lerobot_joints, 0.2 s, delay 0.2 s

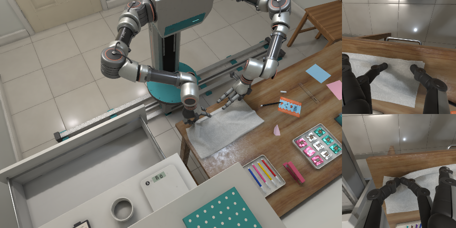R joints 102 43 -110 105 94 -69 -31, 626 -242 791, 9 10 -99, -2 100 10, 0, tips 0 -5 145, 23 90 139, 0 9 148, -23 91 138. L joints 102 16 -121 73 -64 58 137, 621 32 775, 6 -19 -98, 0 98 -19, 50, tips 0 35 145, 23 -103 129, 0 -33 147, -23 -102 129. Torso joints 528. Base. Camera 1056 -612 1857, -43 24 -87, 48 88 1
{"right_j1.pos": 102.0, "right_j2.pos": 43.0, "right_j3.pos": -110.3, "right_j4.pos": 104.7, "right_j5.pos": 93.6, "right_j6.pos": -68.7, "right_j7.pos": -30.9, "right_grip.pos": 0, "right_thumb_x.pos": 0.0, "right_thumb_y.pos": -5.0, "right_thumb_z.pos": 145.1, "right_index_x.pos": 23.0, "right_index_y.pos": 90.4, "right_index_z.pos": 138.9, "right_middle_x.pos": 0.0, "right_middle_y.pos": 9.3, "right_middle_z.pos": 147.9, "right_ring_x.pos": -23.0, "right_ring_y.pos": 90.6, "right_ring_z.pos": 138.4, "left_j1.pos": 102.5, "left_j2.pos": 15.9, "left_j3.pos": -120.9, "left_j4.pos": 72.7, "left_j5.pos": -63.7, "left_j6.pos": 58.0, "left_j7.pos": 137.4, "left_grip.pos": 40, "left_thumb_x.pos": 0.0, "left_thumb_y.pos": 34.6, "left_thumb_z.pos": 144.9, "left_index_x.pos": 23.0, "left_index_y.pos": -102.6, "left_index_z.pos": 129.0, "left_middle_x.pos": 0.0, "left_middle_y.pos": -33.2, "left_middle_z.pos": 146.6, "left_ring_x.pos": -23.0, "left_ring_y.pos": -102.4, "left_ring_z.pos": 129.1, "t1.pos": 527.8, "forward.pos": 0.0, "left.pos": 0.0, "turn_left.pos": 0.0}

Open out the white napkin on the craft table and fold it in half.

{"right_j1.pos": 103.4, "right_j2.pos": 45.5, "right_j3.pos": -110.3, "right_j4.pos": 109.8, "right_j5.pos": 87.4, "right_j6.pos": -66.4, "right_j7.pos": -26.7, "right_grip.pos": 0, "right_thumb_x.pos": 0.0, "right_thumb_y.pos": 31.3, "right_thumb_z.pos": 117.6, "right_index_x.pos": 23.0, "right_index_y.pos": 84.2, "right_index_z.pos": 142.0, "right_middle_x.pos": 0.0, "right_middle_y.pos": -43.0, "right_middle_z.pos": 101.1, "right_ring_x.pos": -23.0, "right_ring_y.pos": 80.0, "right_ring_z.pos": 144.3, "left_j1.pos": 102.3, "left_j2.pos": 16.0, "left_j3.pos": -120.9, "left_j4.pos": 72.6, "left_j5.pos": -63.6, "left_j6.pos": 57.8, "left_j7.pos": 137.2, "left_grip.pos": 41, "left_thumb_x.pos": 0.0, "left_thumb_y.pos": 35.9, "left_thumb_z.pos": 145.7, "left_index_x.pos": 23.0, "left_index_y.pos": -102.8, "left_index_z.pos": 128.8, "left_middle_x.pos": 0.0, "left_middle_y.pos": -33.4, "left_middle_z.pos": 146.2, "left_ring_x.pos": -23.0, "left_ring_y.pos": -102.7, "left_ring_z.pos": 128.8, "t1.pos": 527.7, "forward.pos": 0.0, "left.pos": 0.0, "turn_left.pos": 0.0}
